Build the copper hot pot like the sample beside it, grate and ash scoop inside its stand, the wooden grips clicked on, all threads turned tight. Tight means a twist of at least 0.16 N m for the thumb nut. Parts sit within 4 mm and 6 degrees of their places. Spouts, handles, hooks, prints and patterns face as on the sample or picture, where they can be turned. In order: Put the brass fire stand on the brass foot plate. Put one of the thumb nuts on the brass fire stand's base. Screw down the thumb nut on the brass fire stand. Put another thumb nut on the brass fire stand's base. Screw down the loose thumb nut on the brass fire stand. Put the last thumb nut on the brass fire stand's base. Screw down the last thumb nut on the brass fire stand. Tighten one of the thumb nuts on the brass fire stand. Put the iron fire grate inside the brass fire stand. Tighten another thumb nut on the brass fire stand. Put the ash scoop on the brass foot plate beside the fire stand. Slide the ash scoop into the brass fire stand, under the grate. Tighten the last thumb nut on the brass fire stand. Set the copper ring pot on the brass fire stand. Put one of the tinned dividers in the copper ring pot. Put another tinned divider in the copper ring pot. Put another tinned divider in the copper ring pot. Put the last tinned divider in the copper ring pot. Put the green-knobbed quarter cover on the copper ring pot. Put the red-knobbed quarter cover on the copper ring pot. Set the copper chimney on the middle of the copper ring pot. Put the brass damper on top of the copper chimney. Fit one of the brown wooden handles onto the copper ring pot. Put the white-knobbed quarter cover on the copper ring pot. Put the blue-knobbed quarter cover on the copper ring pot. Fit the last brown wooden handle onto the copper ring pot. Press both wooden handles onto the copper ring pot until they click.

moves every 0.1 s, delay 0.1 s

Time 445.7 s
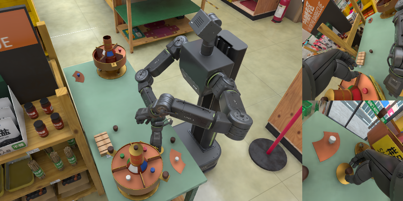C548 R519787421500600500494500400029t513518604i520560605m505560605r491533556l482533550e499740517 L501717415500600500594500465011t512472604i520449605m506449605r491466556l481466549e593682386

hold
hold
Rt500502500i500497500m500497500
Rt500504500i500495500m500495500
Rt500504500i500495500m500495500
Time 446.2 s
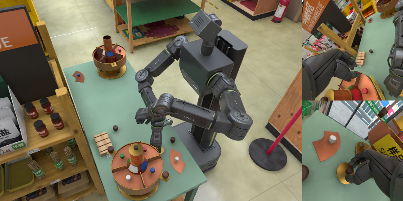C548 R519787421500600500494500400026t513519604i520558605m505558605r491533556l482533550e499740517 L501717415500600500594500465011t512472604i520449605m506449605r491466556l481466549e593682386

Rt500504500i500495500m500495500
Rt500503500i500495500m500495500
Rt500504500i500495500m500495500
Ri500494500m500495500
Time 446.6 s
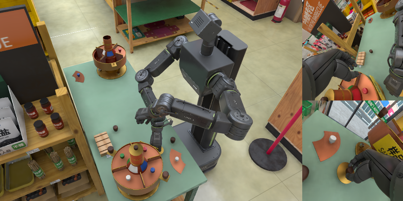C548 R519787421500600500494500400016t513523604i520552606m505551605r491533556l482533550e499740517 L501717415500600500594500465011t512472604i520449605m506449605r491466556l481466549e593682386

Rt500499500i500499500m500497500
Rt500504499i499497499m500498499
Rt501510497i499496498m500497498r500500498l501501498
Rt501512497i499495498
